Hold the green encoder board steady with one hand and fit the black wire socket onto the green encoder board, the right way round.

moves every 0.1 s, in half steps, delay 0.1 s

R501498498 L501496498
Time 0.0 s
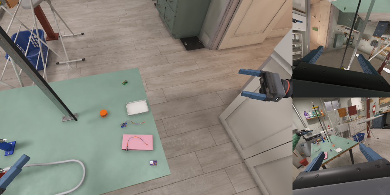C556 R594612347404507527527503596110e704668237 L413600280542507591409500542110e473661161

R501502498 L503500497
R504514499e497516505 L504512499e497516505
R504530499e495534505 L502528499e497534505
R502542499e497544503 L502542499e499542502
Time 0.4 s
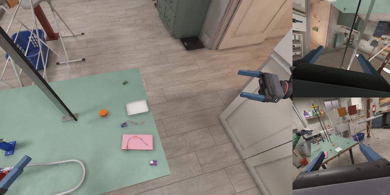C556 R595614347404507527527503596110e704670237 L413603280542507591409500542110e473663161

R502548499e496542499 L501548498e502544501
R501546498e498540499 L501544498e503542503
R503540497e497542503 L503540497e499540502
R503536497e497542505 L504536499e497540503
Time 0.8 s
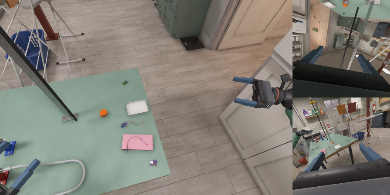C556 R594624347404507527527503596110e704679236 L412612280542507591409501542110e474672161

R501536498e497540505 L502534499e497540503
R502538499e497540505 L501536498e497540505
R502534499e495540505 L501534498e497540503
R501526498e496538509 L502526499e493536504
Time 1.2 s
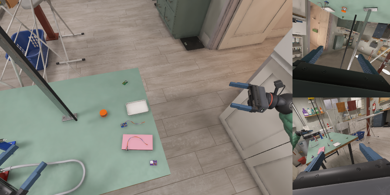C556 R594633347404507527527503596110e704688237 L413621280542507591409500542110e473681161

R501514498e497526511 L504512499e491526504
L503500497
hold
hold
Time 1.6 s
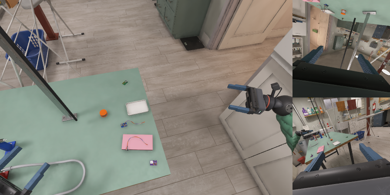C556 R594636347404507527527503596110e704694238 L413625280542507591409500542110e472686161

hold
R487494499496498499460 L509498502500504508460
R475490500491496496460 L516500504500510516460
R469488500491496496460 L524502506502516524460
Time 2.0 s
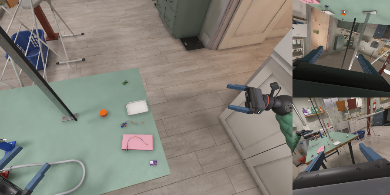C556 R592636347404508526526505596104e703693239 L414625280543509590410497544100e472686161

R469488500491498496460 L533502506502520532460
R465488499486496495460 L539502508502526541470
R454484498484494494460 L546502509504530547500
R444480500481494492500 L546504511505532548500
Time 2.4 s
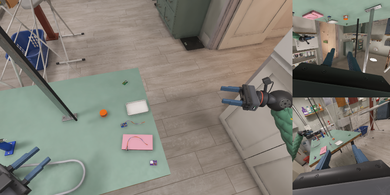C556 R584634348403514522524513596056e700692246 L421627282554519582423473557040e467683161

R438478500479494491500e452484562 L546506511506532548500
R434478501477494490500e445482564 L546506511506532548500
R436480500479494489500 L544506509506532546500
R435476498479496489500 L546504509506534546500
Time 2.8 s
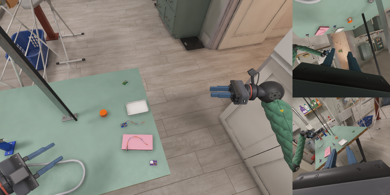C556 R570630348404523514521527594030e692688259 L430629284562536569453447570040e460678161

R438478500479496489500 L546504509505532544500
R438478500479496489500 L546506511505534544500e464472512
R436478500479496489500 L546508511506534546500
R436478500480496489500e436472554 L546508511505534544500
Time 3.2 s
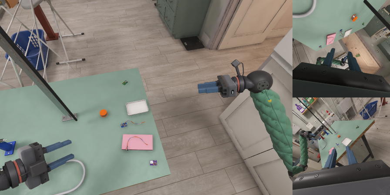C556 R556626349406532507520541589030e681683272 L440631287563555555492434574040e452672162

R438478500480498489500e433470551 L546508509503536543500e453456504
R437478498480498487500e437466550 L544510509503536543500e434426484
R438478500480498487500e435462550 L546512509503538543500e429418483
R435478498480498487500 L548514508502538541500
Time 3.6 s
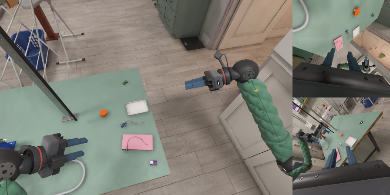C556 R541622350409541499523553582030e668676283 L449634289555573542533435569040e442661161

R436478500480500487500 L548514510501540541500
R436476502480500487500 L547516512500540539500
R436476500480500487500 L546518511498540540500
R440478499482500486500e428456533 L546520509498540538500
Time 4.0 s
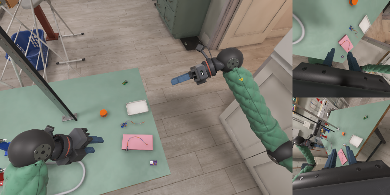C556 R527618351413549491528563573030e655668293 L459638292541587528570451552040e430647163

R440478499482500486500 L546520509495542536500
R437478498481500484500 L546522511493544537500
R442480501484502486500 L544526511491542536500e466446567
R454482500487502489500 L542532510488542534500e483472575
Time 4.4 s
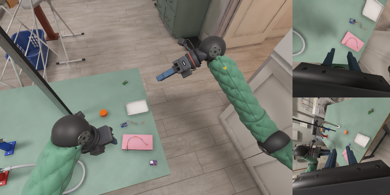C556 R514615351419556484534568565030e641658300 L468643294524596515591473530040e420632172

R460482498489502490500 L537536509486542533500e491490577
R471486499492502492500 L526536505488532524500e492488556
R477490498494500493500 L517538502491522515500e491480537
R482490496495500495500 L508534498496512507500e488470516
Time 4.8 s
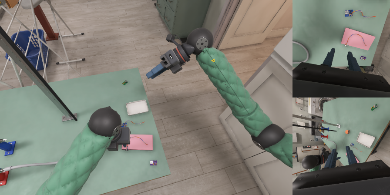C556 R504612352423560479541571557030e632651304 L475653296502600501600498501040e417626186

R487492497 L503528497e489472505
R494492500498500499500 L501518498e494484502
R498496501 L501508498
R500496500 L502502499
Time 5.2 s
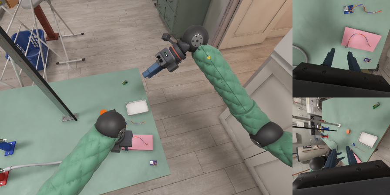C556 R501611352424561477542572555030e629648305 L476659296500600500600500498040e414620187

R501496498500502500500 L502500499500500500500
hold
hold
hold
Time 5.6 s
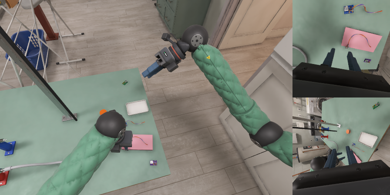C556 R501611352424562478543572555030e629648305 L476660296500600500600500498040e414620187

hold
L503496497
R505494497 L505492497
hold
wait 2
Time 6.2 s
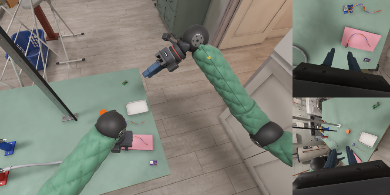C556 R501610352424562478543572555030e629648305 L476659296500600500600500498040e414620187

L505502497500500500492
L509508496
L515514494
L519518493
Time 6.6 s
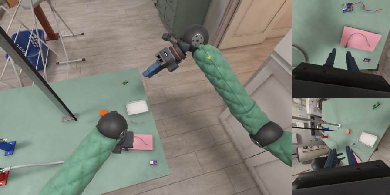C556 R501611352424562478543572555030e629648305 L477661295500600500600500498032e415620187

L521526492
L519530493500502500500
L515528494
L511524495
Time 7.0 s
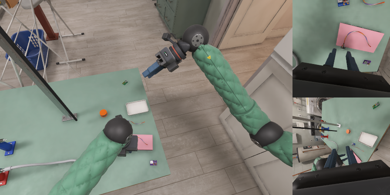C556 R501610352424562478543572555030e629648305 L481667294500600500600500497032e416624187

L507518496
L503510497
L502504499
hold
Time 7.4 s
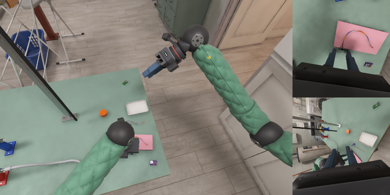C556 R501611352424562478543572555030e629648305 L482671294500600500600500497032e417625186

L501498498
hold
hold
hold
L499496498501498502494
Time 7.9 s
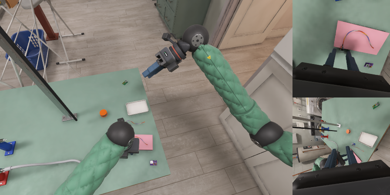C556 R501611352424562478543572555030e629648305 L482671293500600500600500497032e417625186

L499496498501494502500
hold
L501498498
L501498498500500500494
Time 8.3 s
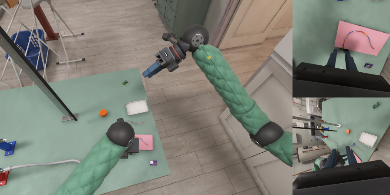C556 R501611352424562478543572555030e629648305 L481671293500600500600500500026e417626186

hold
L502496499500500500494
hold
L501496498500500500495
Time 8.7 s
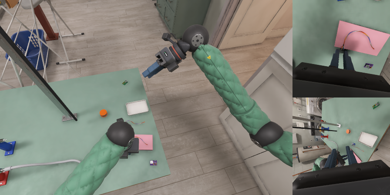C556 R501611352424562478543572555030e629648305 L481671293500600500600500500014e417626186

hold
hold
L502496499
L502492499501500502496
L502484501
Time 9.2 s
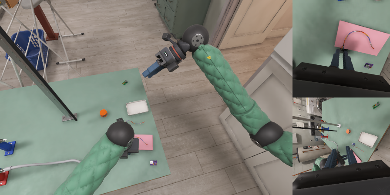C556 R501610352424562478543572555030e629648305 L481671293500600500600500500013e417625186

L502470501
L502456506501500498500
L501440512505502497500
L502430522511506493500
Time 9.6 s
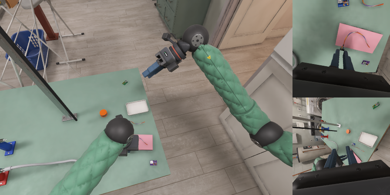C556 R501611352424562478543572555030e629648305 L481664295500600501600500500013e416624187

L502424539519508487500
L501430551525510483500
L498440554526510483500
L498446556526510483500
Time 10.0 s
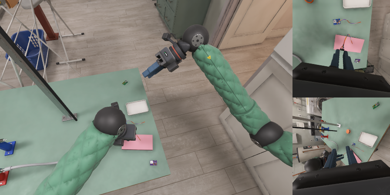C556 R501610352424562478543572555030e629648305 L481650304511598515599490492013e415621189

L498454556528510482500e511526503
R501496498500500500494 L500458556529510484500e514532507
R497500497 L501464558529508484500
R490506494 L498464563531508484500
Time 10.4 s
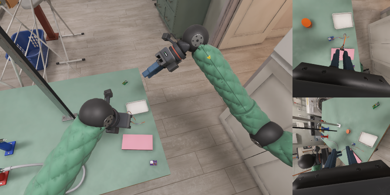C556 R501611352424562478543572555024e629648305 L481640317525591533596480482013e416624189

R481516491500500500494 L499468566531510486500
R472522489 L499470573529508486500
R467526486 L499476568526506489500
R463528485e467504484 L499478560520506491500
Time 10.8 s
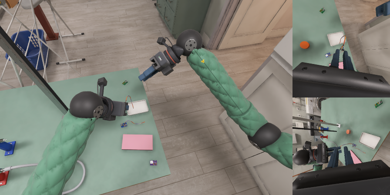C556 R496615350425562478543572555018e627649304 L480634332538579548592474471013e420631192

R460530484e464506483 L502482545515504494500
R462530483e467504486 L502486531510502497500
R469524485e472500489 L503492518506500498500
R474520488e475498490 L503492510
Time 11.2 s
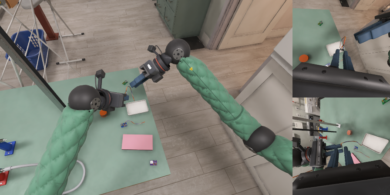C556 R487622347425562477543572555018e621651301 L480632341542572555590473466013e424637198

R481514492
R488508495
R495502495
hold
